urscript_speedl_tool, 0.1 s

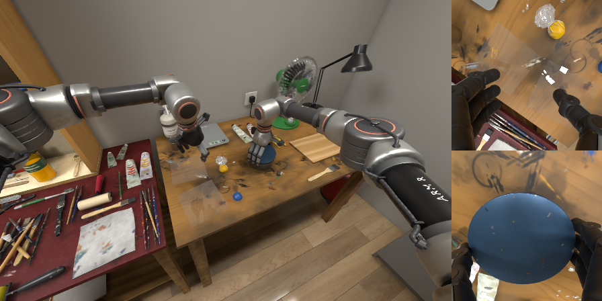R 168 534 601, 7 99 9, -62 12 -77, 126, tips 0 -80 142, 23 63 147, 0 65 147, -23 62 147. L -116 420 479, -2 97 26, 78 17 -60, 69, tips 0 44 145, 23 -43 147, 0 -43 147, -23 -43 146. Base. Head 0 41. Camera 1396, 0 65 76, 100 0 0

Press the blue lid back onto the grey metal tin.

speedl(in_tool([0.000, -0.012, 0.016, -0.13, -0.02, 0.00]), a=5) # right
rq_move(28) # right
set_thumb([0.000, 0.000, 0.000]) # right
set_index([0.000, 0.000, 0.000]) # right
set_middle([0.000, 0.000, 0.000]) # right
set_ring([0.000, 0.000, 0.000]) # right
speedl(in_tool([0.000, 0.000, 0.000, 0.00, 0.00, 0.00]), a=5) # left
rq_move(114) # left
set_thumb([0.000, 0.000, 0.000]) # left
set_index([0.000, 0.000, 0.000]) # left
set_middle([0.000, 0.000, 0.000]) # left
set_ring([0.000, 0.000, 0.000]) # left
set_base([0.000, 0.000, 0.00])
set_head([0.00, 0.00])
